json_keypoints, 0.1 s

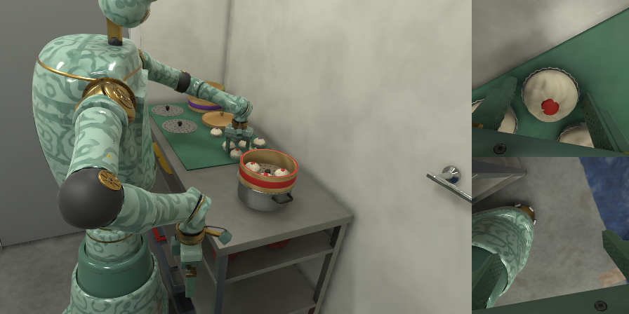R 239 -380 892, -1 0 -100, 1 -100 0, 110. L 489 276 891, 1 -1 -100, -90 43 -2, 73. Base. Camera 176 -1009 1579, 21 86 -47, 98 -18 10
{"right": {"points": [240.1, -379.5, 1012.3, 238.5, -315.0, 892.0, 239.6, -445.0, 892.6]}, "left": {"points": [487.6, 277.0, 1011.1, 447.3, 295.6, 890.4, 530.7, 255.6, 891.9]}, "base": [0.0, 0.0, 0.000]}

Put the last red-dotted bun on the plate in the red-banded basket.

{"right": {"points": [239.8, -379.6, 1012.4, 238.3, -315.0, 892.1, 239.4, -445.0, 892.6]}, "left": {"points": [486.6, 277.4, 1003.0, 447.2, 296.1, 882.0, 530.7, 256.2, 884.0]}, "base": [0.1, -0.2, 0.000]}
